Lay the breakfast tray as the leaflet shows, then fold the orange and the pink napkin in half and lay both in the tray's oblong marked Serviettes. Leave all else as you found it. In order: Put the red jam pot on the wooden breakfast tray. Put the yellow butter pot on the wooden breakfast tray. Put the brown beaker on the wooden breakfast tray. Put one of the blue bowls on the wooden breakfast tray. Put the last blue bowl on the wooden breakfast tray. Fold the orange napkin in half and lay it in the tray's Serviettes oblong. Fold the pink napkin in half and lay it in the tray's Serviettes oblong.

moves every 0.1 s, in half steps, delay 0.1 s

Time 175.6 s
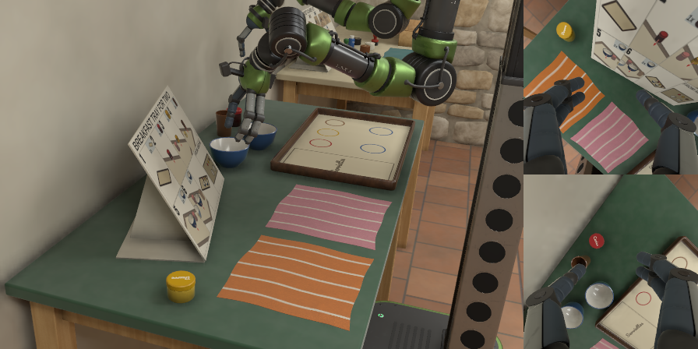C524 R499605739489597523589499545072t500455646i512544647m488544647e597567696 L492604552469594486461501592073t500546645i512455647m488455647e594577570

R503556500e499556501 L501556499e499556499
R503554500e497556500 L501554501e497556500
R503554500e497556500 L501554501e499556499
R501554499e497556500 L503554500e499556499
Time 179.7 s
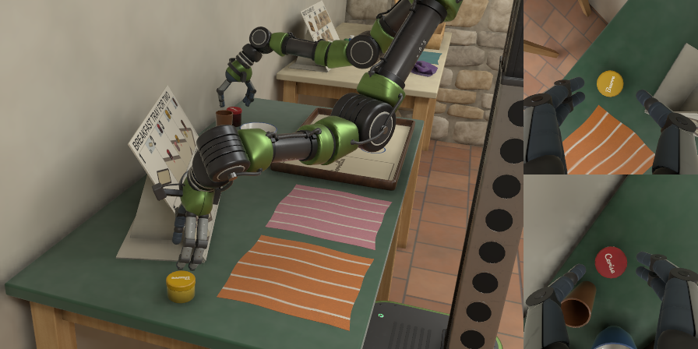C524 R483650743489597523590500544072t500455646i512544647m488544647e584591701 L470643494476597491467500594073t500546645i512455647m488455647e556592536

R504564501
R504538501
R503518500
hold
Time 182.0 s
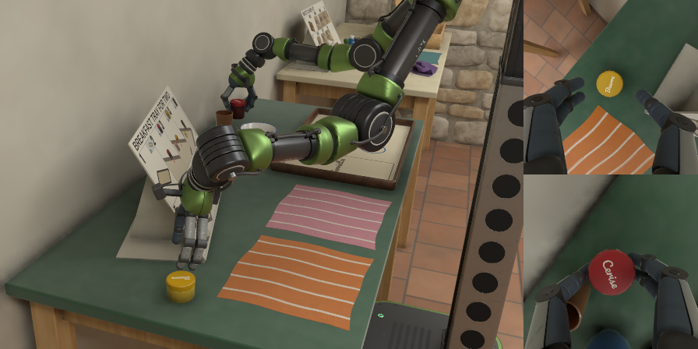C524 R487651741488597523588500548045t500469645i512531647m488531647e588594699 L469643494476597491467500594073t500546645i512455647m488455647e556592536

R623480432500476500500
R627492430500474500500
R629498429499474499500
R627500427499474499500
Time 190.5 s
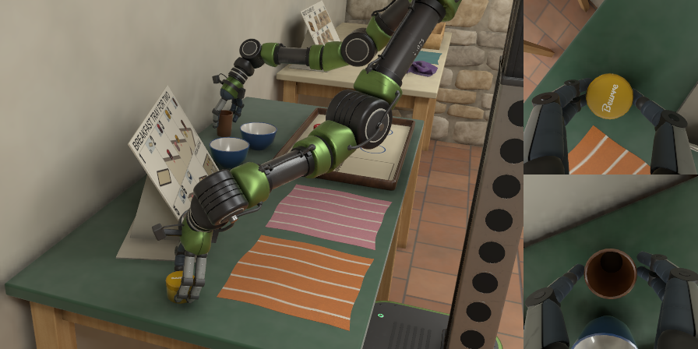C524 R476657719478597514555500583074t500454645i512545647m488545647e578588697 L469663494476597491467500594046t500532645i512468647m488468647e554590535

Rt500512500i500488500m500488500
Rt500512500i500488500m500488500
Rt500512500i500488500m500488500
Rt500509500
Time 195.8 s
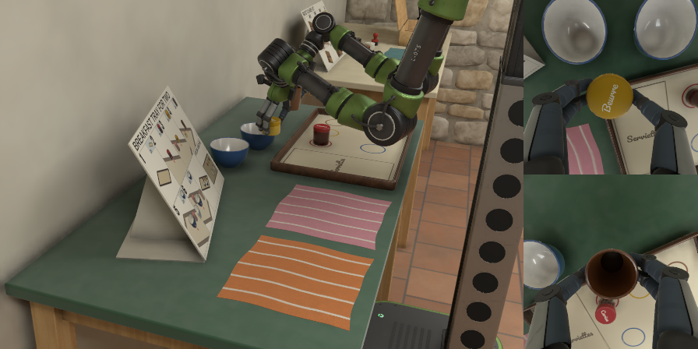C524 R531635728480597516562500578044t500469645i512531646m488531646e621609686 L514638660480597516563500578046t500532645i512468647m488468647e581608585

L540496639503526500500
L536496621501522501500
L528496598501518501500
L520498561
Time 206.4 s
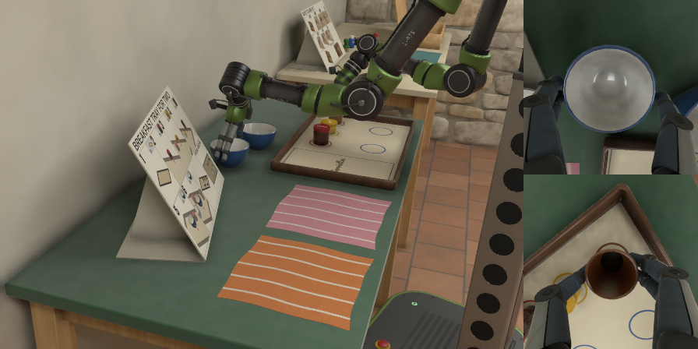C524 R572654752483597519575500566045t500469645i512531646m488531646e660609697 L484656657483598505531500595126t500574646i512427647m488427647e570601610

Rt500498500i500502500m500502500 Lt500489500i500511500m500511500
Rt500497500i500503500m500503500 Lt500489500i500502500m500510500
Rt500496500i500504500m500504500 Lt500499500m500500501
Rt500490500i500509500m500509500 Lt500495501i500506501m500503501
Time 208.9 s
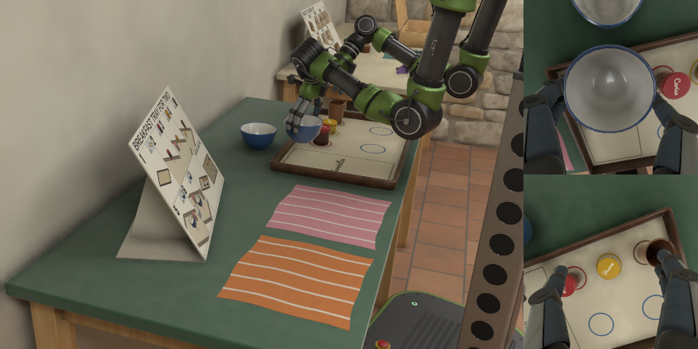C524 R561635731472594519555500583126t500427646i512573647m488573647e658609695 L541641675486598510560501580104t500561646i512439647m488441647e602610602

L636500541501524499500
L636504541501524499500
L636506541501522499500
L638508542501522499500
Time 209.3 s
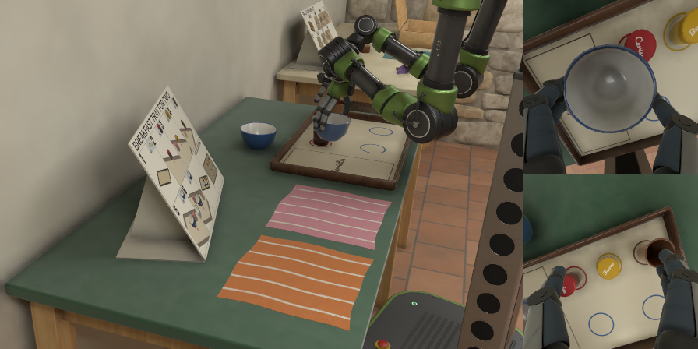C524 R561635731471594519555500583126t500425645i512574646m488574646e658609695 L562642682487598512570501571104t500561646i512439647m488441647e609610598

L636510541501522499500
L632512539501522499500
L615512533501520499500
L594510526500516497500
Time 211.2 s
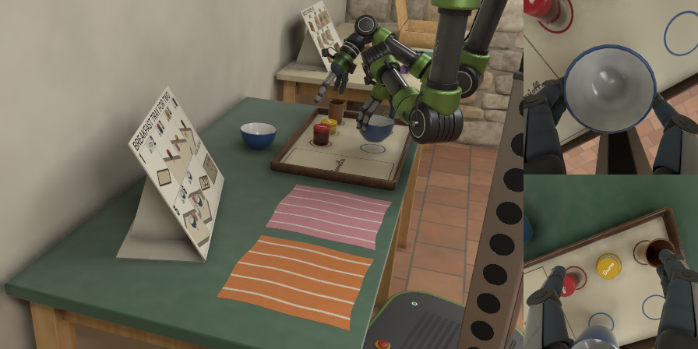C524 R561635731471594519555500583126t500425645i512574646m488574646e658609695 L596646693490598514583500556104t500561646i512439647m488441647e610610594

L504544499
L501528499
L501514499t500490501i500509501m500507501
Lt500497500i500503500m500502500
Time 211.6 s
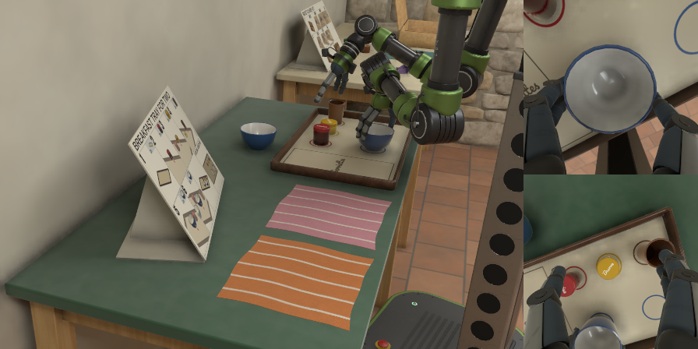C524 R561635731471594519555500583126t500425645i512574646m488574646e658609695 L596653693490599514583500556104t500561646i512439647m488441647e611610593

L501502499t500501500i500499500m500499500
Lt500502500i500498500m500498500
Lt500503501i500497501m500497501
Lt500504501i500496501m500496501
Lt500510500i500491500m500490500
Li500493500
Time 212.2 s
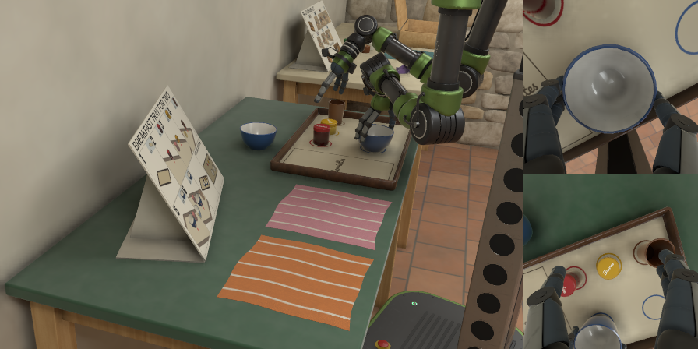C524 R561635731471594519555500583126t500425645i512574646m488574646e658609695 L596654693490598514582500557114t500566646i512433647m488435648e611610593

hold
Li500499500
Lm500499500
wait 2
R479498484499502499500 L501474499
R455498468497502497500 L499448496
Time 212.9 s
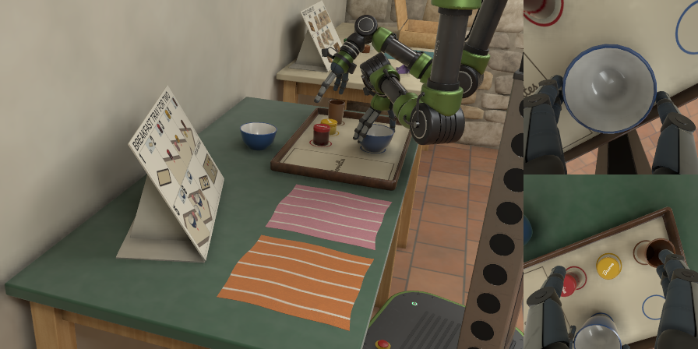C524 R561635731471594519555500583126t500425645i512574646m488574646e658609695 L596654693490599514582500557126t500574645i512427647m488427647e611610593

R423498446497504494500 L490416487499496499500
R401498432496506493500 L479400473497492497500
R387498423495508491500 L461402451494484494500
R383498419493508493500 L445420428492476491500t500496500i500504500m500503500
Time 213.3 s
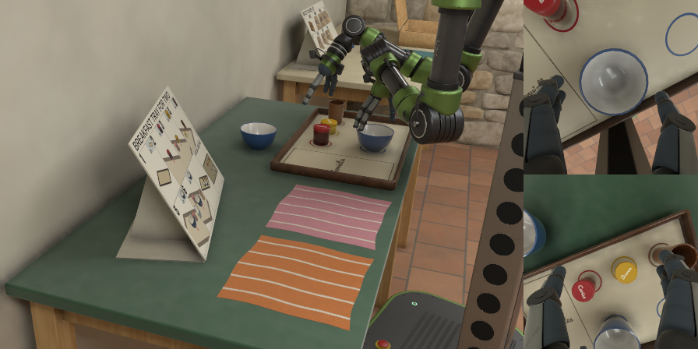C524 R547635722476595518558500581126t500425645i512574646m488574646e648607697 L593639690491599513580500559126t500574645i512427647m488427647e611610594

R381498417493508493500 L430448410490468490500t500489500i500511500m500511500
R381500417493506493500 L423472400489466488500t500496501i500502500m500502500
R381506417493506493500 L420488397487464490500t500499499i500500499m500500499
R383514419493506493500 L421496398487464490500t500493499i500506499m500505499
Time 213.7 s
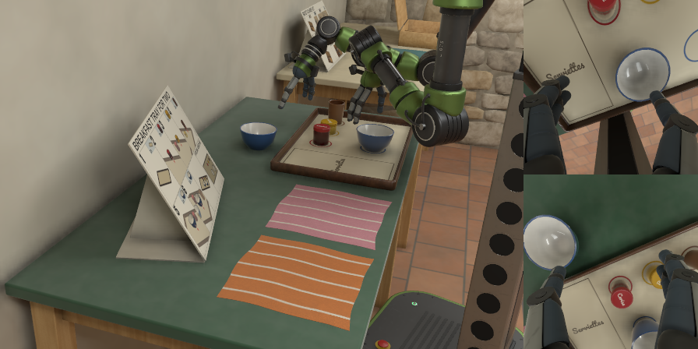C524 R530635711481597515561500579126t500425645i512574646m488574646e635603697 L583633677495600507570498571117t500567646i512434647m488433647e613610591

R385524421494508494500 L432498412489468491500t500489499i500511499m500511499
R391530424494508494500 L446500430490476493500t500488500i500511500m500511500
R408532436496506496500 L467500457493484496500t500488500i500512500m500512500
R427530448494504497500 L483500477t500487500i500513500m500512500
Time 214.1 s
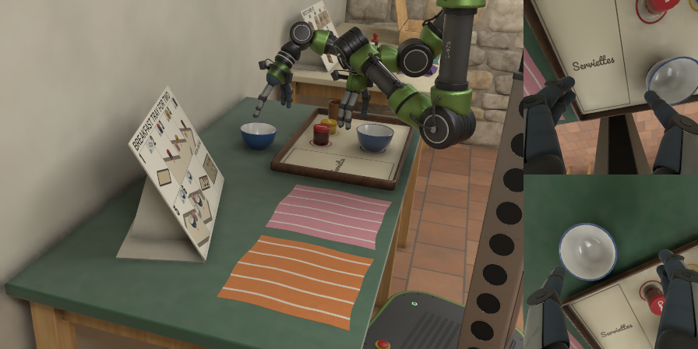C524 R512639698486598513564499577126t500425645i512574646m488574646e619594695 L572633663499600502558499582096t500557645i512443646m488442647e616610589

R457520469 Lt500488500i500512500m500512500
R479510484 Lt500488500i500512500m500512500
Lt500488500i500512500m500512500
Lt500490500i500511500m500512500
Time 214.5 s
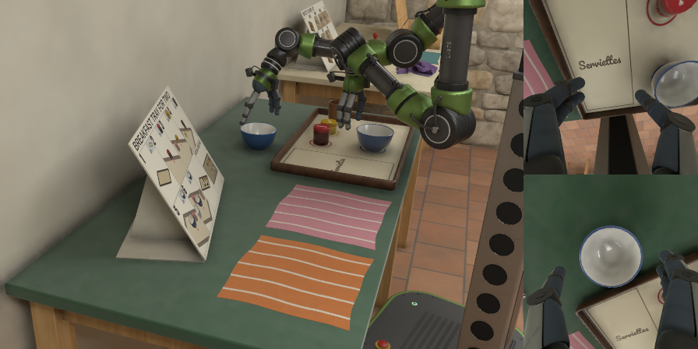C524 R504643693487599511565500576126t500425645i512574646m488574646e609587693 L571633661500600500556500583068t500542645i512458647m488457647e617610589

Lt500495500i500505500m500505500
Lt500497500i500504500m500505500
Lt500497500m500502500
Lt500493499i500505499m500505499
R503498503 L504498501t500498500i500501500m500501500
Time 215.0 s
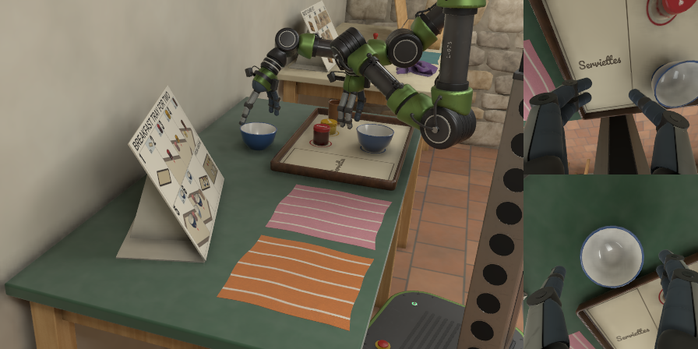C524 R504643693487599511565500576126t500425645i512574646m488574646e609587693 L571633661500600500556500583051t500534645i512466647m488465647e617610589

Lt500501500m500501500
hold
hold
hold
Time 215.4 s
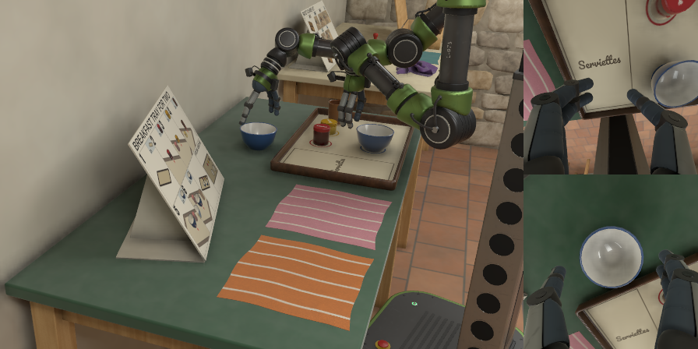C524 R504643693487599511565500576126t500425645i512574646m488574646e609587693 L571633661500600500556500583048t500533645i512467647m488467646e617610589

R503516500
R503534500
R504552499
R503558500
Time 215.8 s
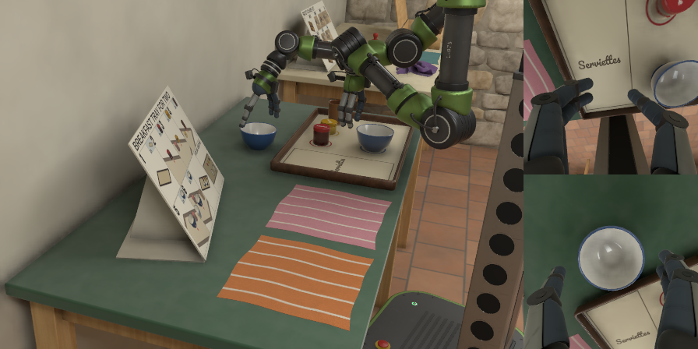C524 R504646693487599511565500576126t500425645i512574646m488574646e609587693 L571633661500600500556500583049t500533645i512467647m488467646e617610589

R503554500
R503546500
R503530500
hold
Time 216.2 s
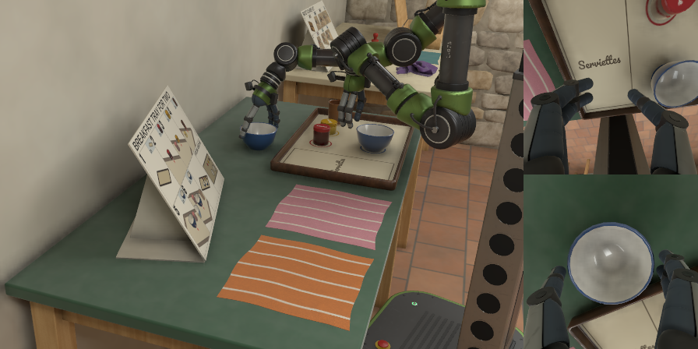C524 R504654693487599511565500576126t500425645i512574646m488574646e608586693 L571633661500600500556500583049t500533645i512467647m488467646e617610589

hold
Rt500505500i500495500m500495500
Rt500512500i500487500m500487500
Rt500512500
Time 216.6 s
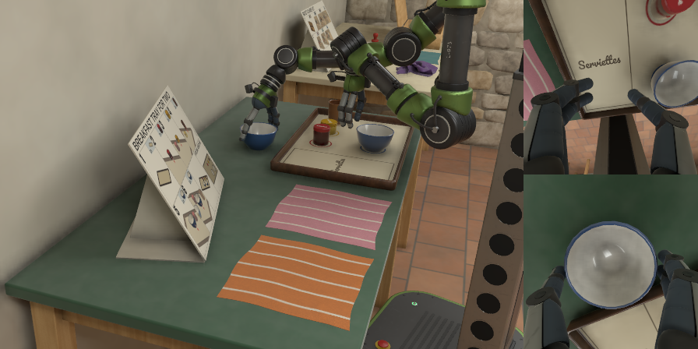C524 R504656693487599511565500576126t500428646i512571647m488571647e608586693 L571633661500600500556500583049t500533645i512467647m488467646e617610589

Rt500511500i500488500m500488500
Rt500500501i500501500m500501500
Rt500503501i500498501m500498501
Rt500509503i500494502m500495502
Rt500513502i500490502m500491502
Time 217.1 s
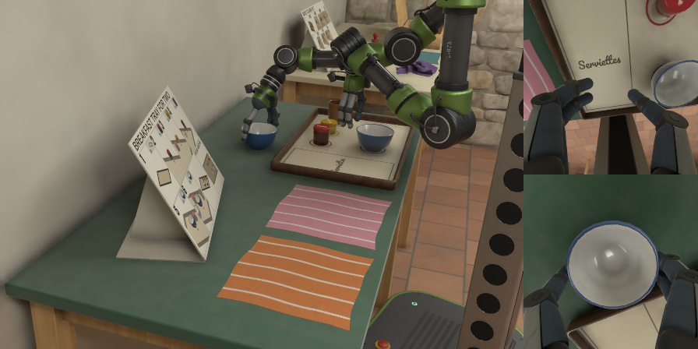C524 R504656693487599511565500576109t500436646i512563647m488562647e608586693 L571633661500600500556500583049t500533645i512467647m488467646e617610589

Rt500511502i500490502
Rt500511501i500489501m500490501
hold
hold
Ri500490502
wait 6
R504470499
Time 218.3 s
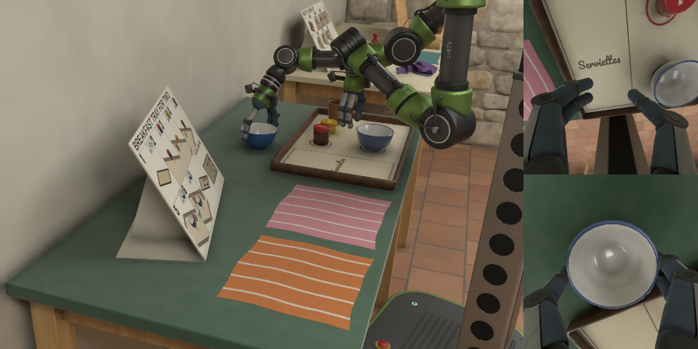C524 R504656693487599511565500576106t500438646i512561647m488560647e608586693 L571633661500600500556500583049t500533645i512467647m488467646e617610589

R506440500
R520404506
R538386513500502500500
R570394527500506500500
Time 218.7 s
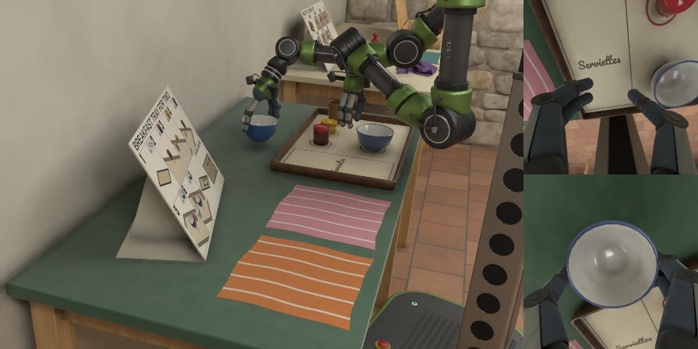C524 R505647694487598511565500576106t500438646i512561647m488560647e610587693 L571633661500600500556500583049t500533645i512467647m488467646e617610589

R600416537501508499500
R622448546501510499500
R633472552501510499500
R640488554500510500500
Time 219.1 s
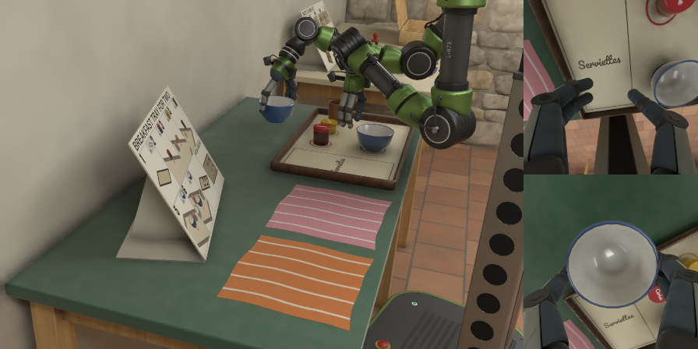C524 R520634699487598512568500573106t500438646i512561647m488560647e621596694 L571633661500600500556500583049t500533645i512467647m488467646e617610589

R640496554499510499500
R640500554499510499500
R640500554500510497500
R640500554501510499500
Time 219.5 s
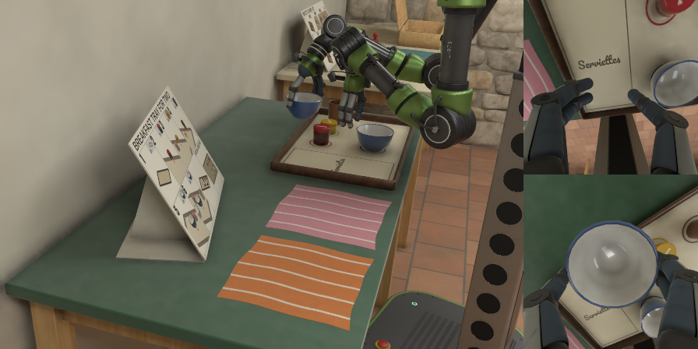C524 R541634708487598512572501569106t500438646i512561647m488560647e639605695 L571633662500600500556500583049t500533645i512467647m488467646e617610589

R640498554501510499500
R640500554500510500500
R640502554500510500500
R640506554501510499500
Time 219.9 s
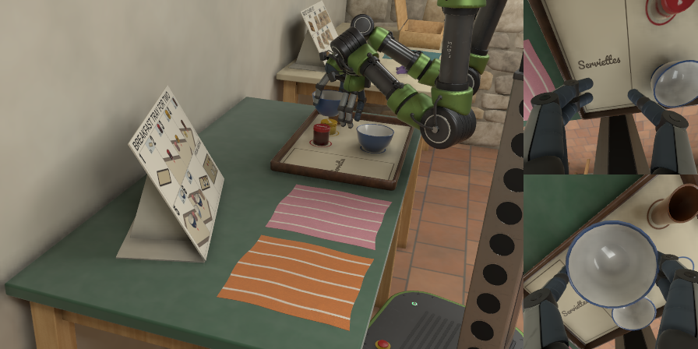C524 R563634717488598513576501565106t500438646i512561647m488560647e657609693 L571633662500600500556500583049t500533645i512467647m488467646e617610589

R639512552500510497500
R638520551500510497500
R635530551501510499500
R631538549501510499500
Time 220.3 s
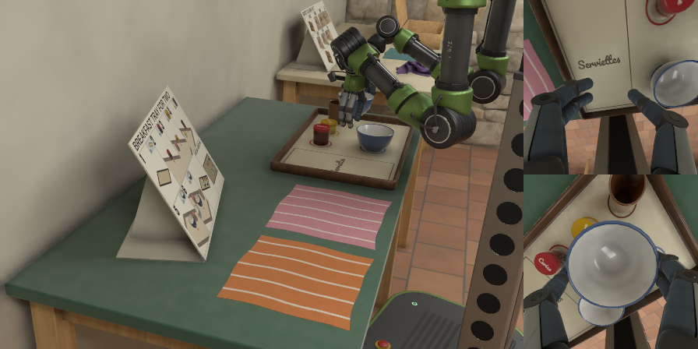C524 R585636725489598513579501561106t500438646i512561647m488560647e673610687 L571633662500600500556500583049t500533645i512467647m488467646e617610589

R625544546501508499500
R610540539501508499500
R589534531500506500500
R556522518
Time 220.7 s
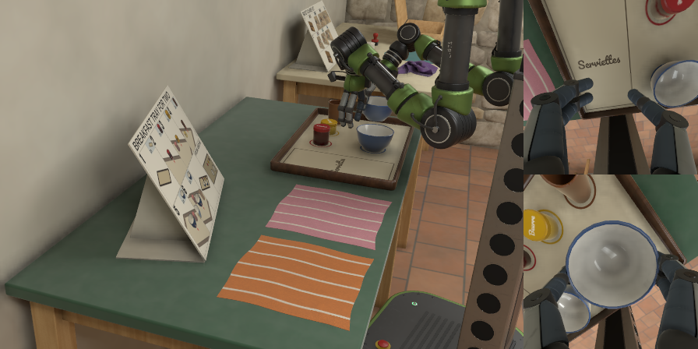C524 R604643733490598514582500558106t500438646i512561647m488560647e683609677 L571633662500600500556500583049t500533645i512467647m488467646e617610589

hold
R511502503
hold
hold
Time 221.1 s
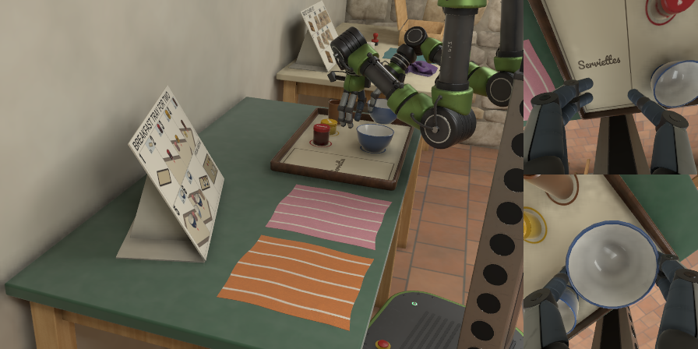C524 R609645735490598514582501557106t500438646i512561647m488560647e684608673 L571633662500600500556500583049t500533645i512467647m488467646e617610589

hold
R500520494501500499500 L501500499
R500540492
R500550492
R500544494
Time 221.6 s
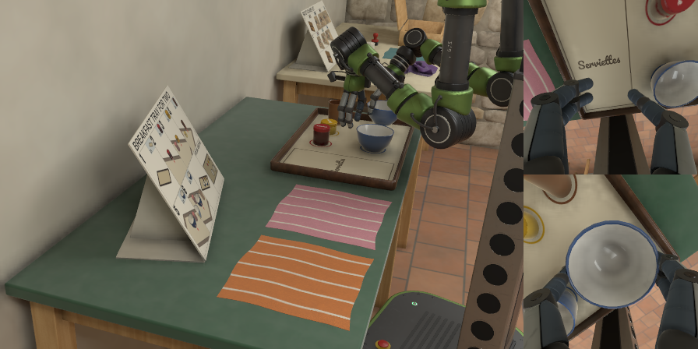C524 R609648734490598514582500557106t500438646i512561647m488560647e685608672 L571633662500600500556500583049t500533645i512467647m488467646e617610589

R499528496
R500516497t500508501i500492501m500494501
Rt500503501i500497501m500498501
Rt500499500i500501500m500501500
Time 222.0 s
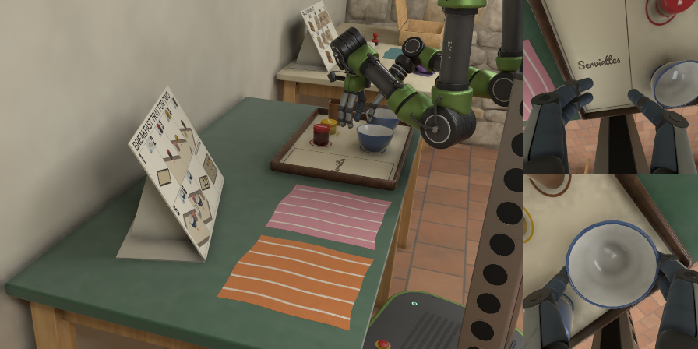C524 R609654734491598515582500557106t500438646i512561647m488560647e686608672 L571633662500600500556500583049t500533645i512467647m488467646e617610589

Rt500498500i500502500m500502500
Rt500497500i500503500m500503500
Rt500496500i500504500m500504500
Rt500490500i500509500m500510500
Rt500492500i500508500
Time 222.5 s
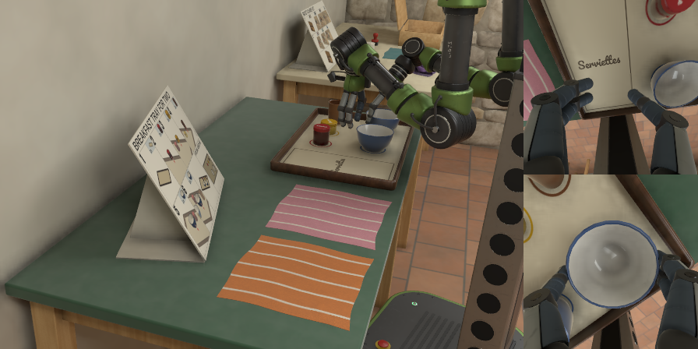C524 R609654734490598515582500557116t500433646i512566647m488565647e686608672 L571633662500600500556500583049t500533645i512467647m488467646e617610589

hold
Rm500502500
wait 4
R500500497
hold
hold
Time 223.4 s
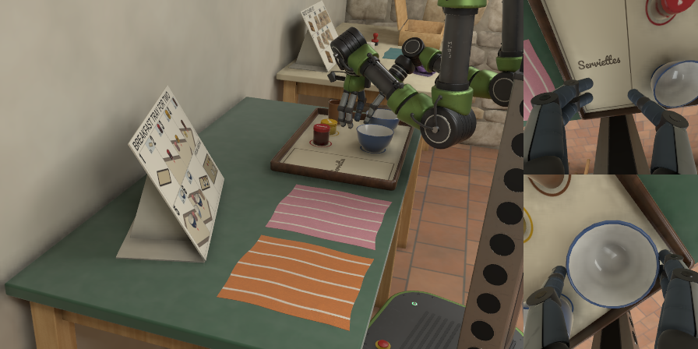C524 R609654734490598515582500557126t500426645i512573647m488573647e686608672 L571633662500600500556500583049t500533645i512467647m488467646e617610589

hold
R500472500 L503498497
R497442497 L504498496
R482408490500498500500
R462392478499496499500
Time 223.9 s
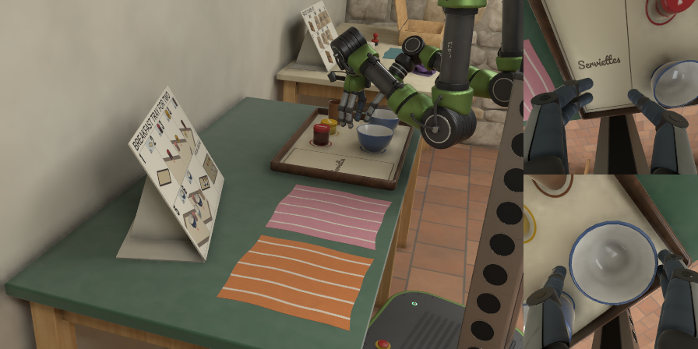C524 R609651734490598515582500557126t500426645i512573647m488573647e686608672 L571633662500600500556500583049t500533645i512467647m488467646e617610589

R431402463497492497500
R405426450494488497500t500504500i500496500m500496500
R387456440493484496500t500511500i500489500m500489500
R375476434493482496500t500504501i500498501m500498501
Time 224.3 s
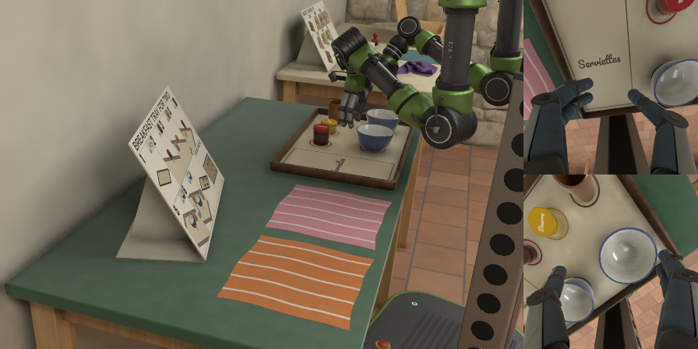C524 R600636729491599513580499560126t500427646i512572647m488572647e681610680 L572633661500600500556500583049t500533645i512467647m488467646e617610589

R373490431493482496500t500501499i500499499m500500499
R370496431494482494500t500506499i500493499m500494499
R370498431493484496500t500511499i500490499m500490499
R368498430493482496500t500512500i500489500m500490500
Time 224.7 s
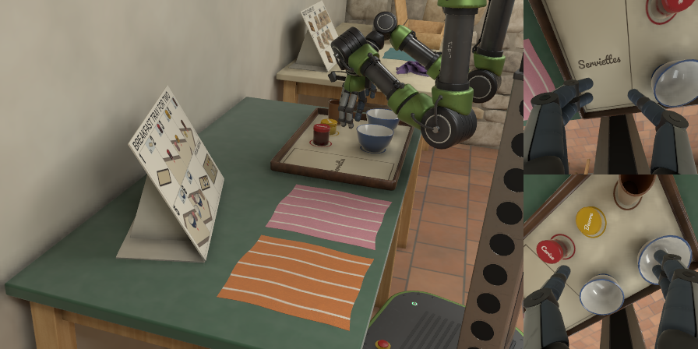C524 R580633719493599509574499567116t500433646i512566647m488567647e668610690 L571633661500600500556500583049t500533645i512467647m488467646e617610589

R368498430493482496500t500512500i500488500m500489500
R370498431493482496500t500513500i500488500m500488500
R370498431493482496500t500512500i500488500m500489500
R370498431493484496500t500512500i500488500m500489500
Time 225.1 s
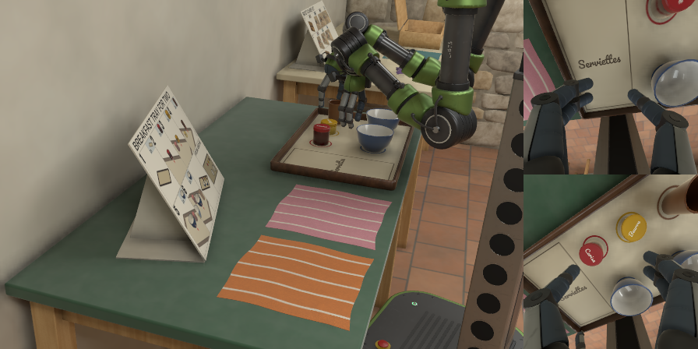C524 R559633708496600505567498574086t500448645i512551647m488553647e650608694 L572633661500600500556500583049t500533645i512467647m488467646e617610589

R371496430494484497500t500512500i500488500m500488500
R377496433494484497500t500511500i500488500m500488500
R391496441494484497500t500505500i500495500m500489500
R413498453496488499500t500504500i500495500m500495500
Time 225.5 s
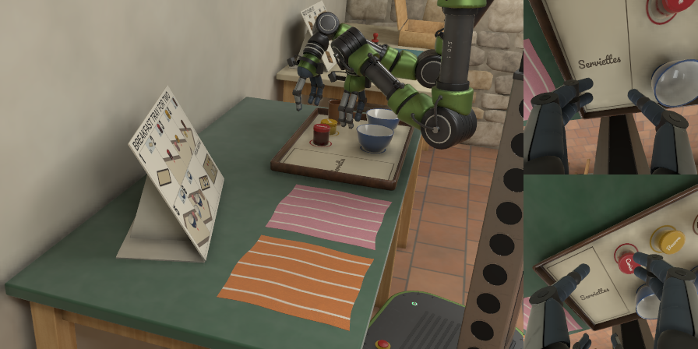C524 R538633697499600502560499580059t500463645i512537647m488539647e631601695 L571633661500600500556500583049t500533645i512467647m488467646e617610589

R445498469497492500500i500499500m500499500
Rt500506499i500495499m500497499
Rt500502500i500498500
Rt500499500i500499500m500498500
